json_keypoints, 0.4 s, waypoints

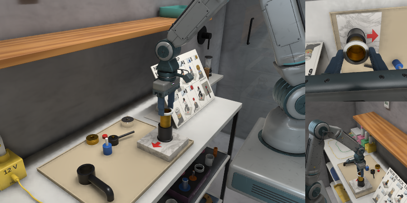R 455 99 968, 1 0 -100, 0 100 0, 54. Base. Camera 38 789 1378, 52 -74 -43, -82 -57 0
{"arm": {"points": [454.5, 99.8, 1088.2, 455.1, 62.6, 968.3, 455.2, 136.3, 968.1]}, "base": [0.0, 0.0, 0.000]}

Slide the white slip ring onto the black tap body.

{"arm": {"points": [454.1, 98.9, 1046.4, 454.7, 67.1, 926.5, 454.7, 130.1, 926.3]}, "base": [-0.1, 0.0, -0.001]}
